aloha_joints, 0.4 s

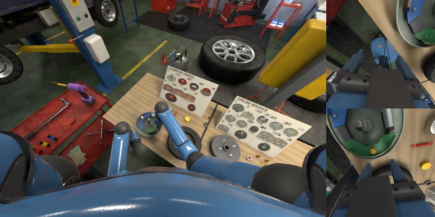R joints -33 13 91 0 -105 -21, 445 25 121, 0 1 -100, 81 -58 -1, 55. L joints 0 -17 122 0 -104 9, 324 216 105, 0 0 -100, 16 -99 0, 94. Torso joints 840. Base. Camera 99 3 892, 53 2 -85, 3 -100 0
[0.004, -0.305, 2.122, 0.004, -1.813, 0.161, 1.00, -0.579, 0.233, 1.593, 0.008, -1.825, -0.369, 0.59, 0.840, 0.000, 0.000, 0.000]

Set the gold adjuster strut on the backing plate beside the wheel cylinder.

[0.003, -0.305, 2.122, 0.003, -1.813, 0.162, 1.00, -0.440, 0.089, 1.805, 0.006, -1.902, -0.362, 0.97, 0.840, 0.000, 0.000, 0.000]
